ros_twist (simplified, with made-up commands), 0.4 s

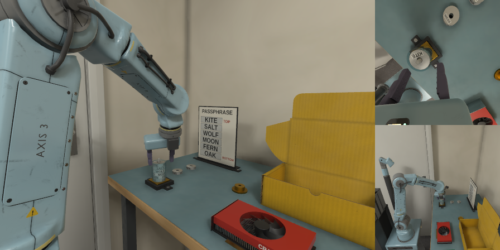R 444 169 943, 19 27 -94, 90 -43 6, 57. Base. Camera 74 -295 1125, 69 71 -12, 72 -69 1

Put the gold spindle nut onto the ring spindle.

twist: {linear: {x: 0.062, y: -0.086, z: 0.000}, angular: {x: -0.20, y: -0.18, z: 1.43}}
gripper: {position: 0.053}
cmd_vel: {linear: {x: 0.000, y: 0.000}, angular: {z: 0.000}}
